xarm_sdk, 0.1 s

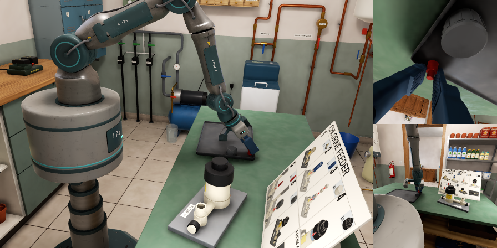R 679 101 830, 55 21 -80, -37 93 -1, 17. Camera 576 -982 1386, -13 91 -40, 99 16 3
arm.set_servo_cartesian([679.0, 100.7, 829.9, -179.6, 36.4, -158.3])
arm.set_gripper_position(164)

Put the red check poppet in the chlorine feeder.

arm.set_servo_cartesian([679.2, 100.6, 834.2, -179.6, 36.5, -158.3])
arm.set_gripper_position(83)
